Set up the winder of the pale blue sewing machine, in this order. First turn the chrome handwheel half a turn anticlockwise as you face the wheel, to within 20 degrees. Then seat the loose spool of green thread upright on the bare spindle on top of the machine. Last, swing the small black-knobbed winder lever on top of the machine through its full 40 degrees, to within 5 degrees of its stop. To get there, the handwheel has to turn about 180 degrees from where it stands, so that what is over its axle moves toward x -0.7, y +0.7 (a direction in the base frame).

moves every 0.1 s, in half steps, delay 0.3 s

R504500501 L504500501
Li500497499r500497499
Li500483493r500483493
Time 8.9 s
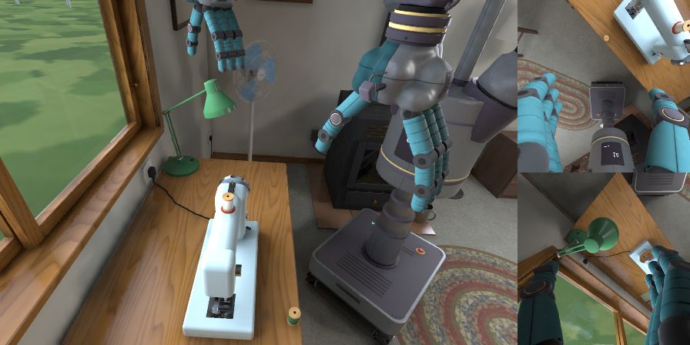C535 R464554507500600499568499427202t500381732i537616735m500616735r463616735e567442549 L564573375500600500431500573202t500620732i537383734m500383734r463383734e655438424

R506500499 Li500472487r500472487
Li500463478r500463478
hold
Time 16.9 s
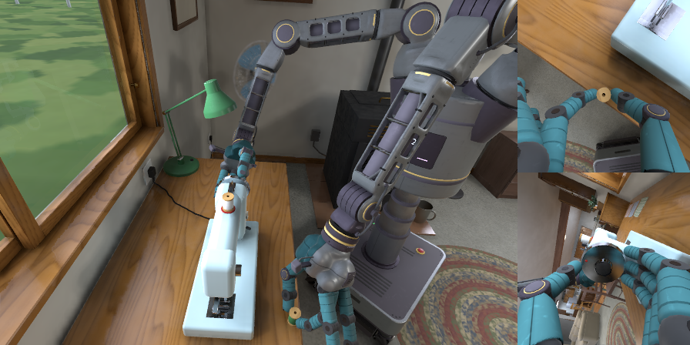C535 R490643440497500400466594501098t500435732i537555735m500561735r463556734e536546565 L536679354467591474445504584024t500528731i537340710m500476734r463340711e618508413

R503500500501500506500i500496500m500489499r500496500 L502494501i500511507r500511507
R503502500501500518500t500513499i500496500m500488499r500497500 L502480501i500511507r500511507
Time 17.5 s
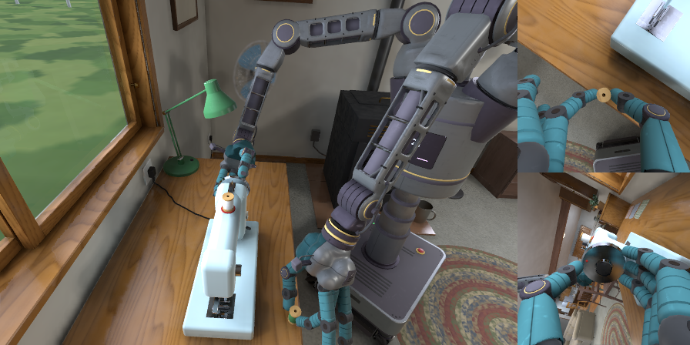C535 R490643440497500400458591501094t500438732i537551734m500561735r463550734e536546566 L536677354466590474445504584022t500527731i537359723m500477734r463360725e618507413

R503500500503500586500 L487406553i500508504r500506503
R503500500504500586500 L482412562r500506503e496436558
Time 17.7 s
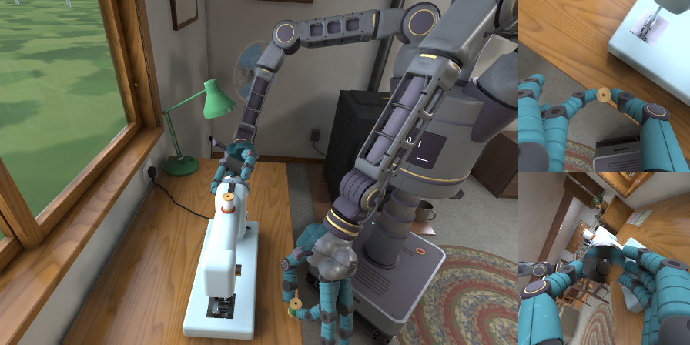C535 R490643440497500400439579502094t500439732i537552734m500561735r463549734e536547567 L536669356466590473446504584022t500527731i537366728m500477734r463364727e618501414

R503500500502500585500e502514497 L481418569
R503500500503500584500 L478422574
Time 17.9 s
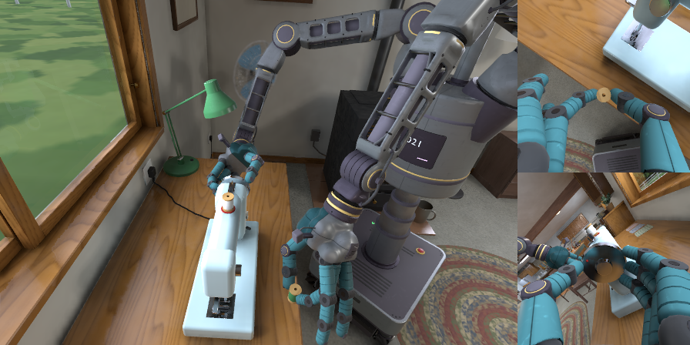C535 R490643440497500400418557502094t500439732i537552734m500561735r463550734e536548568 L534659361466590474446504584022t500527731i537372731m500477734r463368729e619492418

R503500500503500584500 L477428578501502498500r500503501
R503500500504500586500 L476432583
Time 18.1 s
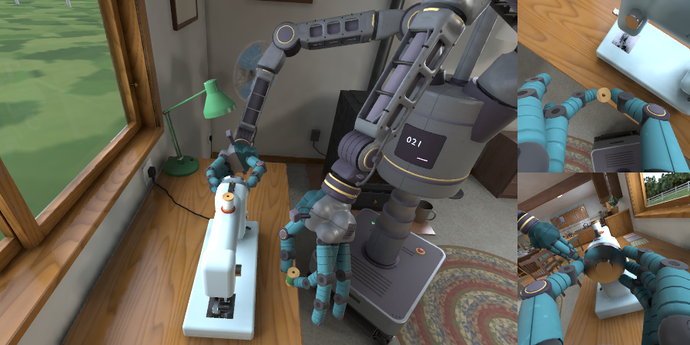C535 R490643440497500400404529503094t500439732i537552734m500561735r463550734e537549570 L532650367466590474446504584022t500527731i537375732m500477734r463372731e619483424

R503500500503500586500 L475434584
R504498498502500585500 L474436589
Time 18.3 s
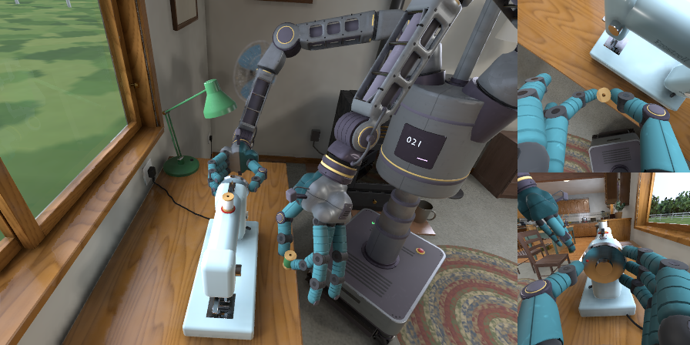C535 R490643440497500400400499503094t500439732i537552734m500562735r463550734e537549570 L530642375466590474446504584022t500527731i537375732m500477734r463373731e619477431

R504498498503500584500 L472438587
R506498499503500584500 L471442589498502499500
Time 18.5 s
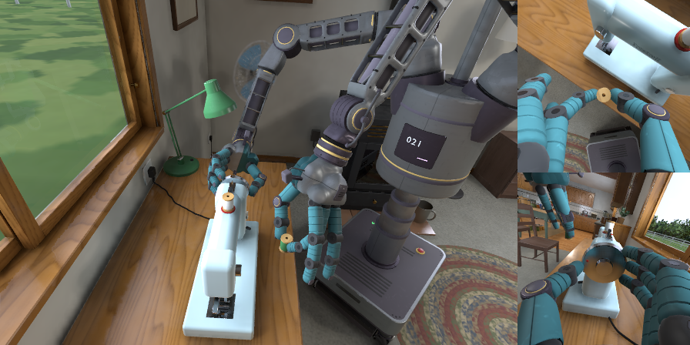C535 R490643440497500400405468503094t500439732i537552734m500562735r463550734e538551572 L527635383466590474447504585022t500527731i537375732m500477734r463375732e620471437

R506498499503500584500 L468446589
R506500499502500585500 L467448591
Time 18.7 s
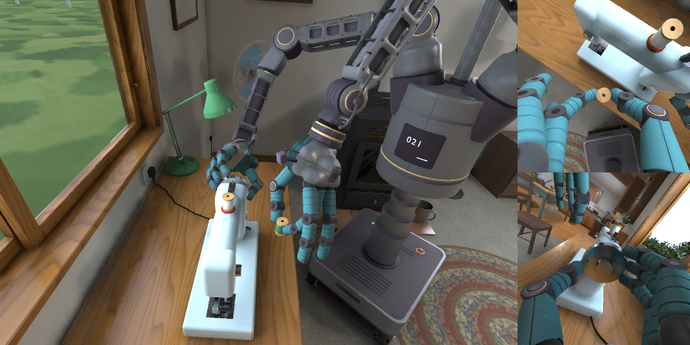C535 R490643440497499400419441502094t500439732i537552734m500562735r463550734e539552574 L524629392466590474447504585022t500527731i537375732m500477734r463375732e620466445

R506500499502500585500 L463448590500502500500
R506498499502500585500t500512498i500495499m500486498r500498500 L459450592
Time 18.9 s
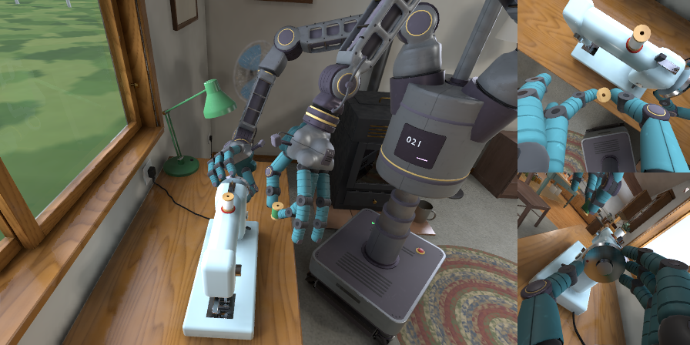C535 R489643440497500400440420502094t500440732i537552734m500562735r463550734e540553576 L521623401466590474448504585022t500527731i537375732m500477734r463375732e620462453

R507500498503500581500 L455458584e489510553
R507500498502500572500 L450468577500502500500
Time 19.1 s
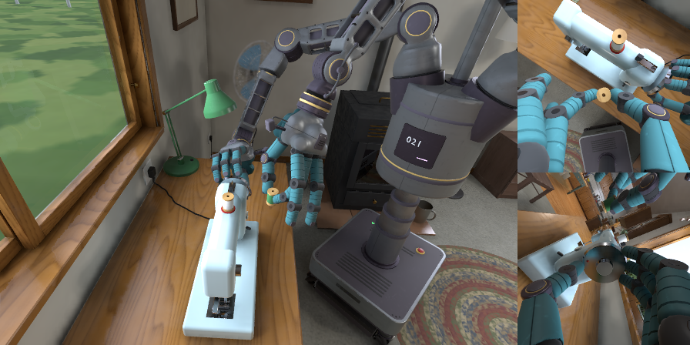C535 R489643440497500400468405501094t500440732i537552734m500562735r463550734e541555578 L518618410466590474448504585022t500527731i537375732m500477734r463375732e621460461

R507500498501500557500e516534515 L448480556
R508502499502500537500e518540519 L449496533500502500500
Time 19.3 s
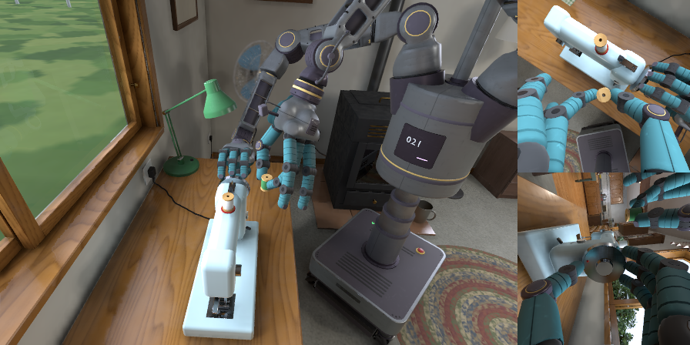C535 R489643440498500400498400500094t500440732i537552734m500562735r463550734e542557580 L513613419466590475448504585022t500527731i537375732m500477734r463375732e621458468

R508502499501500518500 L460506512
L473510499
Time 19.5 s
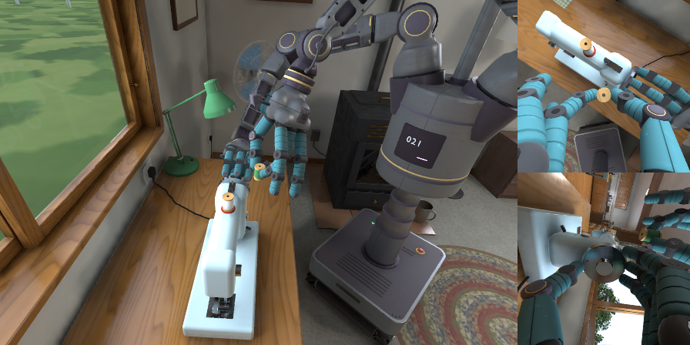C535 R489643440498500400517402500094t500440732i537551734m500562735r463549734e543559582 L509610425466590474448505585022t500527731i537375732m500477734r463375732e621458473

L488506493
R507502498498500499500
